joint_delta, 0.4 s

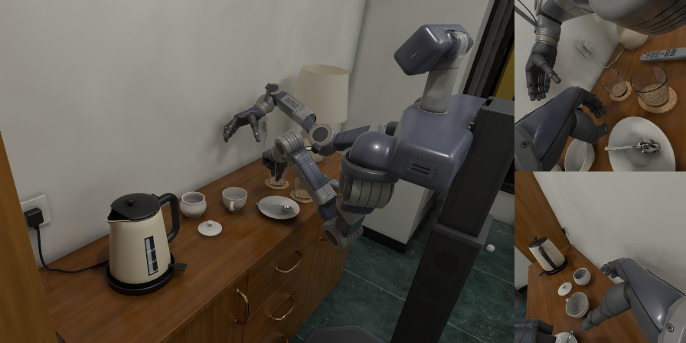R joints -10 76 44 36 16 -102 -19, 634 -31 1019, -45 61 -65, 81 59 0, 96, tips 15 -12 123, 21 106 124, 4 105 126, -12 106 122, -28 104 102. L joints -58 37 42 109 -3 -95 -30, 467 -29 928, 11 -10 -99, -74 65 -15, 16, tips 15 -31 124, 24 -63 125, 6 -62 125, -10 -40 66, -21 -39 59. Torso joints 528. Camera -128 932 1529, 51 -72 -47, -79 -61 8

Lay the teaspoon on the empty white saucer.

done
